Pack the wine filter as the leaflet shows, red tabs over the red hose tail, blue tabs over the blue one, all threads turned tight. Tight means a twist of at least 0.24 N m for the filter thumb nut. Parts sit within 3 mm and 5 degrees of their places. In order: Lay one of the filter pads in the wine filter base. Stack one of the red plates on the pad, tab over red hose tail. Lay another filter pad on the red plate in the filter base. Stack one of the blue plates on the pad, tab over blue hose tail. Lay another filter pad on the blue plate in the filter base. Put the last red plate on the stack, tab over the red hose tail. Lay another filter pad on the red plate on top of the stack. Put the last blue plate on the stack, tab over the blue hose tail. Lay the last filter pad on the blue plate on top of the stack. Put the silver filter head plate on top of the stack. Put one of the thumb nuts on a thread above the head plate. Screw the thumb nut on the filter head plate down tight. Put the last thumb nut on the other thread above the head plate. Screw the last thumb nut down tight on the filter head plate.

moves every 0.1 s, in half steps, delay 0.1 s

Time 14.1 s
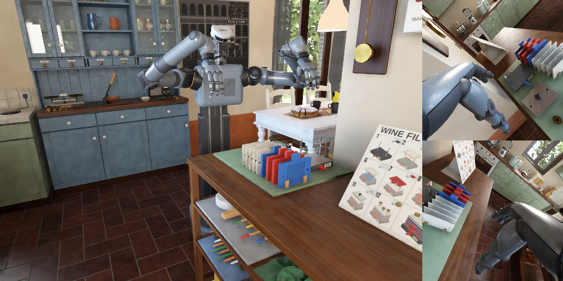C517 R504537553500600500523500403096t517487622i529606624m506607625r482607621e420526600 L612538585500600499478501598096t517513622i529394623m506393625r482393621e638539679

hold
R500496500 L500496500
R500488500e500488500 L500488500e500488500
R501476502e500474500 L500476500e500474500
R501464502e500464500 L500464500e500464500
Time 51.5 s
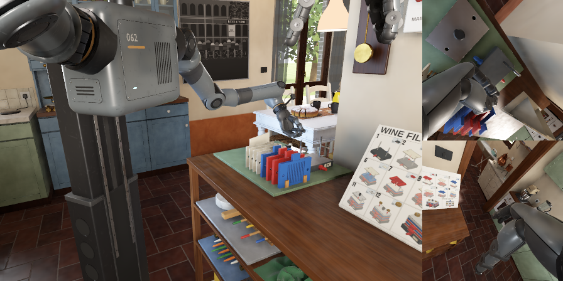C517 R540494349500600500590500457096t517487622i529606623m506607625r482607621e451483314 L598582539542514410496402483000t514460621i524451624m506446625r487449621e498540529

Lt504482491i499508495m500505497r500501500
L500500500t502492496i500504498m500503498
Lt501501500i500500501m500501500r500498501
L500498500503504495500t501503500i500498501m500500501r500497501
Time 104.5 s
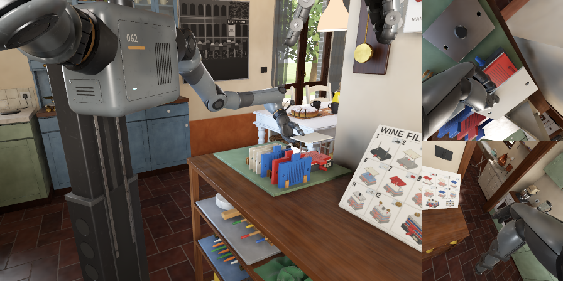C517 R540494349500600500590500457096t517487622i529606623m506607625r482607621e451483314 L598589539544513411498401485000t517460623i524446624m506447624r487448620e501541527

hold
L500500500
hold
L500502500503500501500
L500516500506500505500
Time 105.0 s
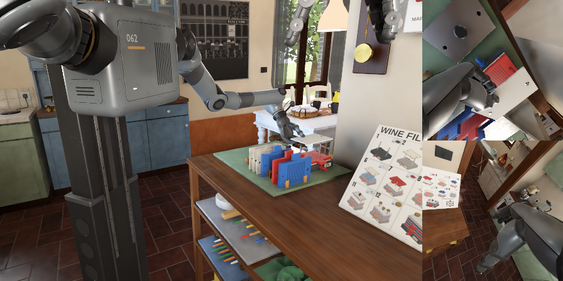C517 R540494349500600500590500457096t517487622i529606623m506607625r482607621e451483314 L598590539544513411498401485000t517460623i524446624m506447624r487448620e501541527

L500530500510500505500
L500532500518500509500
L499530498523500512500
L501526497524500511500
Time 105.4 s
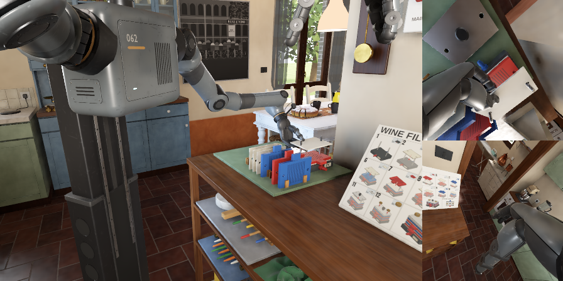C517 R540494349500600500590500457096t517487622i529606623m506607625r482607621e451483314 L598595539544522413503403477000t517460623i524446624m506447624r487448620e502541527

L501522497522500510500
L499520498515500508500
L499516498510500505500
L500510500
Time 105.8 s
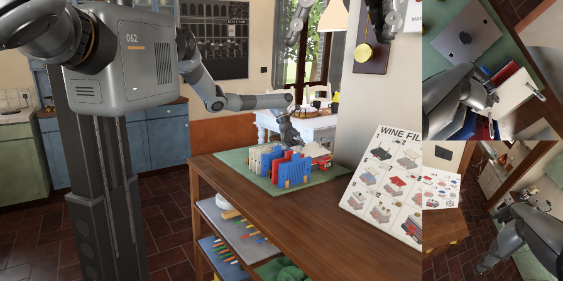C517 R540494349500600500590500457096t517487622i529606623m506607625r482607621e451483314 L598601539541538417509408462000t517460623i524446624m506447624r487448620e501542526

hold
hold
hold
L500496500t503482493i499512495m500503499r500503499
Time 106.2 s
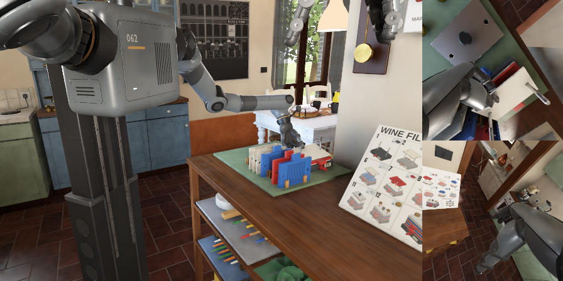C517 R540494349500600500590500457096t517487622i529606623m506607625r482607621e451483314 L598602538541540418510409461000t517460623i524446624m506447624r487448620e501542526

L499494503t500501500i500501500m500501500r500501500
L497494505i500499500m500499500r500499500
L495496510i500500499
L490496516t500499499i500500499r500498500
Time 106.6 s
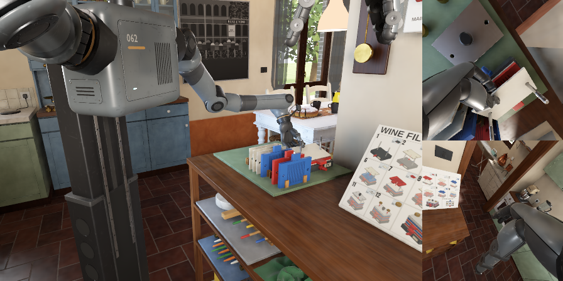C517 R541494349500600500590500457096t517487622i529606623m506607625r482607621e451483314 L598601539541540418510409461002t517463623i524445625m506446624r487447621e501542526

R499498503 L488498523t500500499i500499500m500498500r500498500
L487496525t500505500i501494500m500494500r499492500
L487492525t500504500i500495500m500496500r499494500
L489486518502510493500t500506501i501493500m500493500r499492500
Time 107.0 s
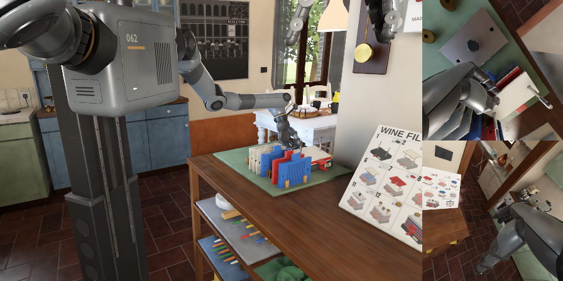C517 R540494349500600500590500457096t517487622i529606623m506607625r482607621e451483314 L596601544541540418510409461007t517465623i525441624m506442624r486443620e500541527

R499500498 L492482507506522486500
L489474497509536476500i500498500
L482468491511548469500
L475466487515552466500
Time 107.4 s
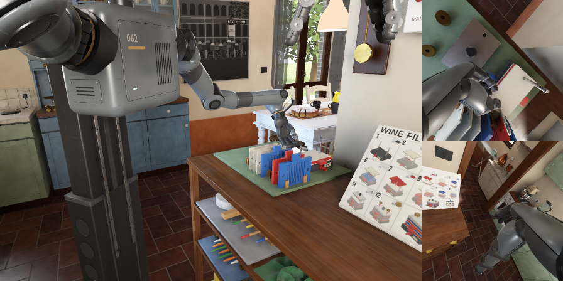C517 R541494349500600500590500457096t517487622i529606623m506607625r482607621e451483314 L593596545529540413490411456016t517470624i525436625m506437624r486437621e498540530

L473464481514552464500
L474466477513554467500
L475466474513554467500
L477468472513556467500
